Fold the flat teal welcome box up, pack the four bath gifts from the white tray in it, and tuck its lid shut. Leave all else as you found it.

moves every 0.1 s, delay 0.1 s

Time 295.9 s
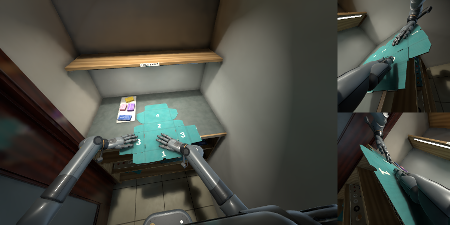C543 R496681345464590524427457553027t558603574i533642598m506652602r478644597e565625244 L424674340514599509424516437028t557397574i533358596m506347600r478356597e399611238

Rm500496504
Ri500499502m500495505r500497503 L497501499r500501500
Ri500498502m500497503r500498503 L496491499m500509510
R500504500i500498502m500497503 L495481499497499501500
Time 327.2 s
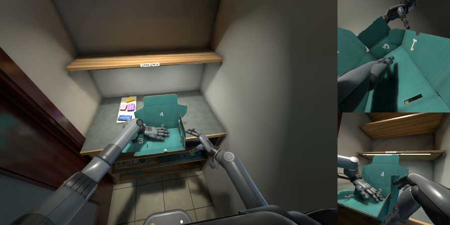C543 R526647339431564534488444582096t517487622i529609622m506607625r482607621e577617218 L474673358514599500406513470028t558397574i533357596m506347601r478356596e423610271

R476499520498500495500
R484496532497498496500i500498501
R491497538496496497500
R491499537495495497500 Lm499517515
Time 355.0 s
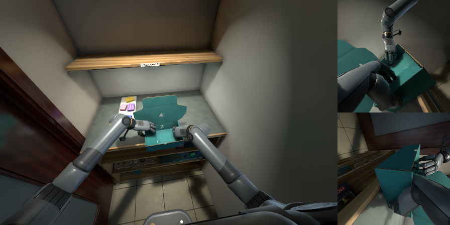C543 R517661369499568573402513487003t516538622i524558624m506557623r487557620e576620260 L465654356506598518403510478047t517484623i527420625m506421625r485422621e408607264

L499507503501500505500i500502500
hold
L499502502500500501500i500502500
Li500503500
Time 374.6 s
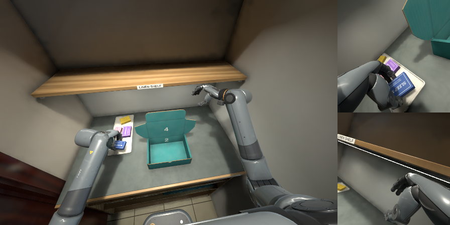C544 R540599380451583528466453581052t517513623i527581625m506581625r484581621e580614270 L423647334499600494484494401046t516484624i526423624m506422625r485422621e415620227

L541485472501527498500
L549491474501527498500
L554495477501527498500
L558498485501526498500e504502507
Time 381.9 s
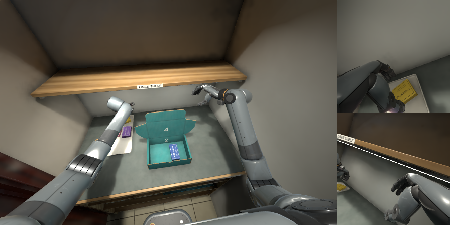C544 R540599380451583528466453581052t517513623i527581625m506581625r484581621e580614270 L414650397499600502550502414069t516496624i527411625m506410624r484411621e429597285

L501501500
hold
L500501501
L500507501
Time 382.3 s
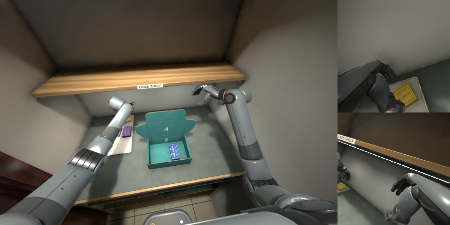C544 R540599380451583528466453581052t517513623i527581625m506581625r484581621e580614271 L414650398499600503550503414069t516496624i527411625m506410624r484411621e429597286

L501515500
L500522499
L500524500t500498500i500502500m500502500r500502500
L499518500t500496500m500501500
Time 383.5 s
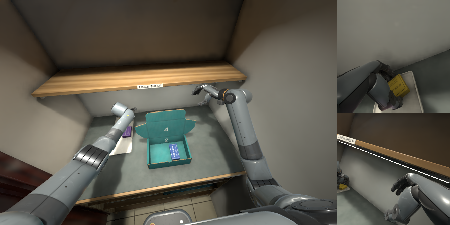C544 R540599380451583528466453581052t517513623i527581625m506581625r484581621e580614271 L414662398498600504551504414052t517484624i527415625m506415624r484417621e432595288

Lt499500500m500501500r500504500
Lt500494499i500504500
Lt501487499i499507500m500502500
hold
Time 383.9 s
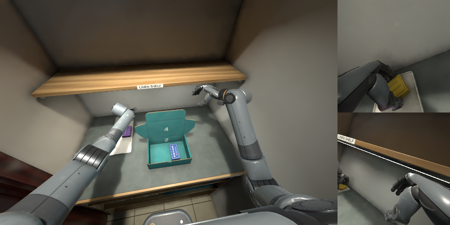C544 R540599381451583528466453581052t517513623i527581625m506581625r484581621e580614271 L414662398498600504551504414052t517485624i527415625m506416624r484419621e432595288

Li499508500m500504500
Lt500490499i499509500
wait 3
L500501499
L500500499
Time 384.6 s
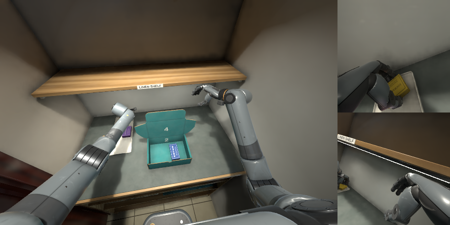C544 R540599381451583528466453581052t517513623i527581625m506581625r484581621e580614271 L414662398498600504551504414050t517483624i527416625m506417625r484418621e432595288

L500494498
L500474496499501500500
L502454491500503500500
L506461472500506500500
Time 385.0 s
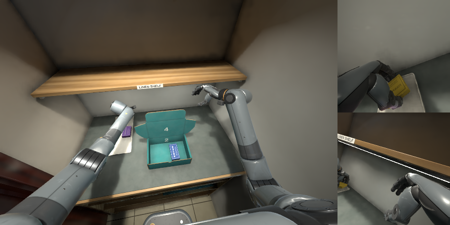C544 R540599380451583528466453581052t517513623i527581625m506581625r484581621e580614270 L414654397498600503550503413050t517484624i527417625m506417625r484419621e430597285

L509479452499510500500
L512491440499512500500
L515494435500513500500
L517496433499513500500
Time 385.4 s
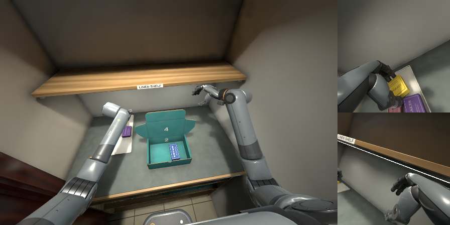C544 R540599380451583528466453581052t517513623i527581625m506581625r484581621e580614271 L419645377499600504537504407050t517484624i527417625m506417625r484419621e424611267

L517496433499513500500
L517496434499513500500
L517496434499514499500
L518496438499514499500
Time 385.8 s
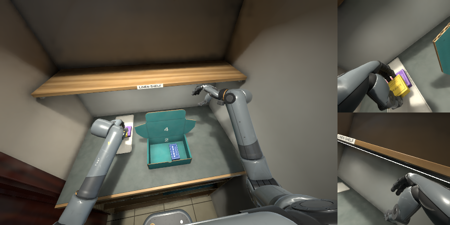C544 R540599380451583528466453581052t517513623i527581625m506581625r484581621e580614271 L426643345499600504516505401050t517484624i527417625m506417625r484419621e420622234

L521497444499516500500
L529497455498520500500
L538497467498525499500
L542497477499528499500
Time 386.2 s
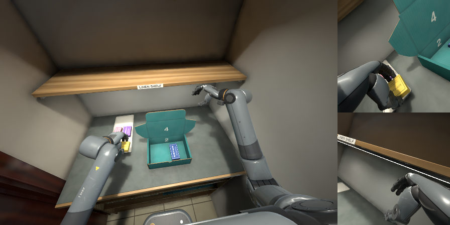C544 R540599381451583528466453581052t517513623i527581625m506581625r484581621e580614271 L439641325500600504488504401050t517484624i527417625m506417625r484419621e417621217

L542498484500529500500
L541499490499529500500
L540500496499530499500
L539500502499531499500
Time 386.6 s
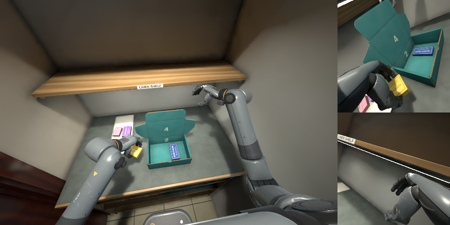C544 R540599381451583528466453581052t517513623i527581625m506581625r484581621e580614271 L456640321501600503447503415050t517484624i527417625m506417625r484419621e411618221

L538501507500530499500
L537501508500530499500
L537501508500530500500
L536501509500530500500
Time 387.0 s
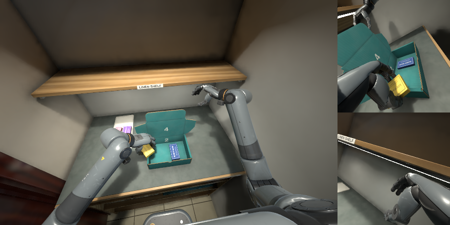C544 R540599380451583528466453581052t517513623i527581625m506581625r484581621e580614270 L472641323502600502416503446050t517484624i527417625m506417625r484419621e408616237

L535501509500529499500e509494543
L530500507500524499500
L523500505500518499500
L512499503500510500500
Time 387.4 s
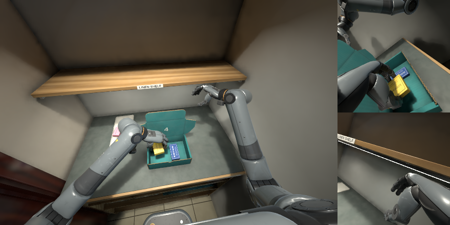C544 R540599380451583528466453581052t517513623i527581625m506581625r484581621e580614270 L485642326503600501402503480050t517484624i527417625m506417625r484419621e411614252

L504499501
hold
L500500500500500499500
L500500500
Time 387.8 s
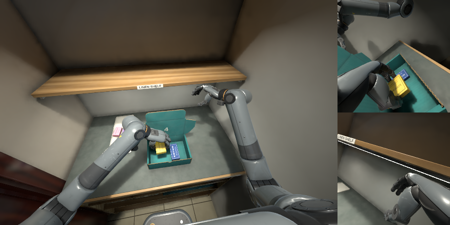C544 R540599380451583528466453581052t517513623i527581625m506581625r484581621e580615270 L486641327504600501402504483050t517484624i527417625m506417625r484419621e412614254

hold
hold
L499507500
L499518501
L500529502
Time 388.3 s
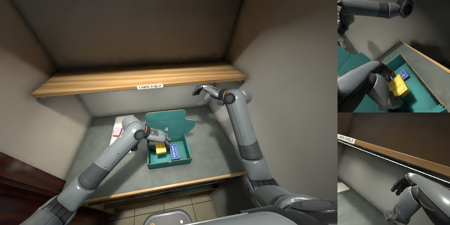C544 R540599380451583528466453581052t517513623i527581625m506581625r484581621e580614270 L486644327504600501402504483050t517484624i527417625m506417625r484419621e412614253

L500537503
L500535502
L500527501
L500518500
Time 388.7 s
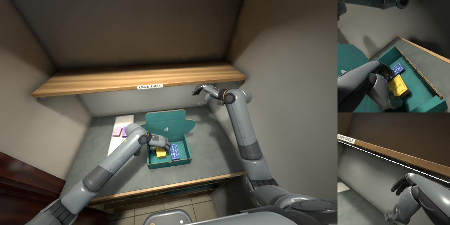C544 R540599380451583528466453581052t517513623i527581625m506581625r484581621e580614270 L486658328504600500402504483050t517484624i527417625m506417625r484419621e414615251

L500511500t501490498i500505499
L500506500t500496500i500502500m500501500r500501500
Lt500500501i500499500m500499500r500499500
Lt500501500i500498500m500498500r500498500
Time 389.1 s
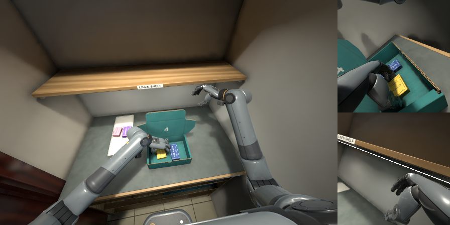C543 R540599381451583528466453581052t517513623i527581625m506581625r484581621e580615271 L486662328504600501402504483051t516485624i527417625m506418625r484419621e414616252

Lt500501500i500498500m500498500r500498500
Lt500502499i500498500m500497500r500497500
Lt500505500i500496500m500495500r500495500
Lt500508500i501494500
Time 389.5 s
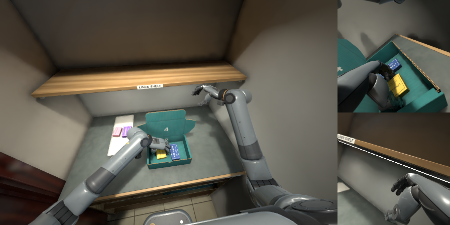C544 R540599380451583528466453581052t517513623i527581625m506581625r484581621e580614270 L486663328504600501402504483056t516487624i527414625m506415625r484416621e414616251

Li500497500m500498500
Li500501500
Li500502500r500499500
hold
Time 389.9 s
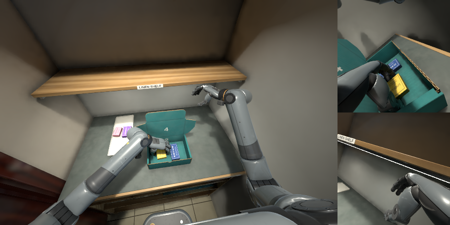C544 R540599380451583528466453581052t517513623i527581625m506581625r484581621e580614270 L486662328504600501402504483066t516494624i527412625m506412625r484412621e414616251

hold
L500485500
L500468499
L498452496500499500500e494496504
L494446492500497500500t501504500i500497500m500497500r500496500e492497500
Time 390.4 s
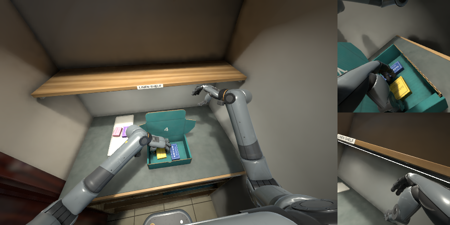C544 R540599380451583528466453581052t517513623i527581625m506581625r484581621e580615270 L486653327504600501402504483066t516494624i527412625m506412625r484412621e412615252

L480462490500489500500t501509500i501491500m500491500r499491500e487499485
L464484489499480500500e484502467
L453497489499475500500e484502455
L450501490500473500500e487501452
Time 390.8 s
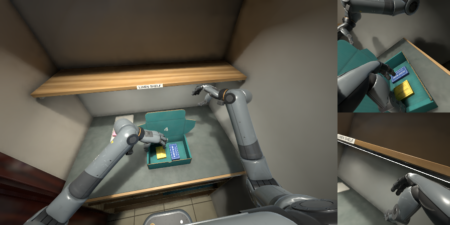C544 R540599380451583528466453581052t517513623i527581625m506581625r484581621e580614270 L475640323504600501407504462082t517502624i528404625m506404625r483404621e406615240

L450502491500473500500e492500453
R500500500 L450502494500473501500
L449503502500473501500
L448504510500474501500
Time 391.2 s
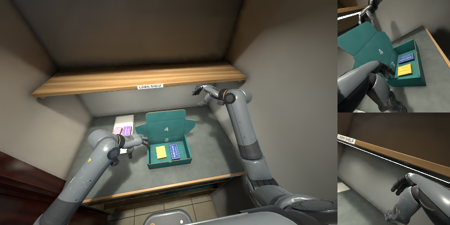C544 R540599381451583528466453581052t517513623i527581625m506581625r484581621e580614271 L453640321503600503430504429084t517503624i528403625m506403625r483403621e404615222

L447504520500476500500
L448505529500477500500
L454506539500480501500
L461507546500484501500
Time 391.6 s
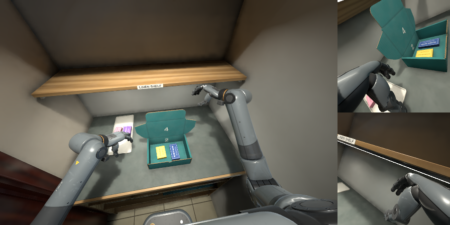C544 R540599381451583528466453581052t517513623i527581625m506581625r484581621e580614271 L431642330502600503460504409084t517503624i528403625m506403625r483403621e405615224

L466507551500486501500e505502542
L467507554500487500500
L469507556501487500500
L472509554501488501500
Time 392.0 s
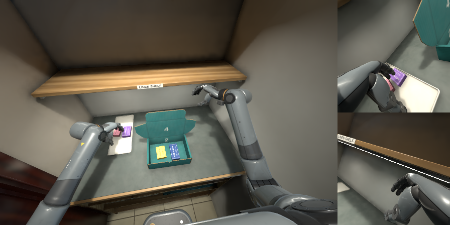C544 R540599380451583528466453581052t517513623i527581625m506581625r484581621e580614270 L415645352502600503480503402084t517503624i528403625m506403625r483403621e406614243

L482510544501491501500
L493509531501495501500
L499506516
hold
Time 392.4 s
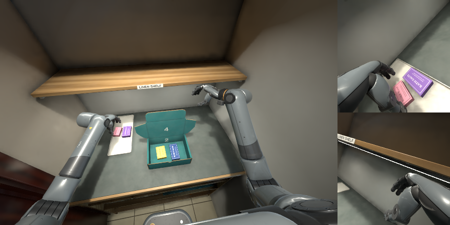C544 R540599380451583528466453581052t517513623i527581625m506581625r484581621e580614270 L408650368501600503492503400084t517503624i528403625m506403625r483403621e408611255

hold
L501499500500500500500
hold
hold
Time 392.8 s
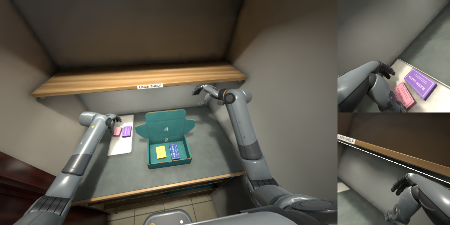C544 R540599381451583528466453581052t517513623i527581625m506581625r484581621e580614271 L408650369501600503492503400084t517503624i528403625m506403625r483403621e409611255

L499509500500498500500
L498518500500496500500
L498524500
L499523500500498500500t500498500i500503500m500503500r500502500
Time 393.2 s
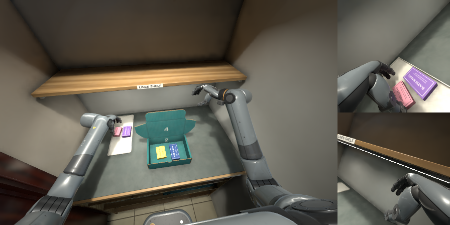C544 R540599380451583528466453581052t517513623i527581625m506581625r484581621e580614271 L408655369501600503495503400084t517503624i528403625m506403625r483403621e410612255

L499517500i500502500m500501500
L500509500t500493501i500504501m500502500r500505500
L500505500t500497500i500503500m500504500
L500504500t500499500i500501500m500501500r500504500
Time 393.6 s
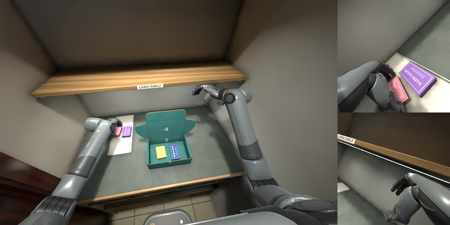C544 R540599380451583528466453581052t517513623i527581625m506581625r484581621e580614270 L407661369501600503496503400080t517501624i528405625m506405625r483405621e411613255

L500503500t500496500i500502500m500501500r500503500
Lt500491500i500505500m500503500r500501500
L500501500t500489501i500506501
Lt500494500i500504500r500504500
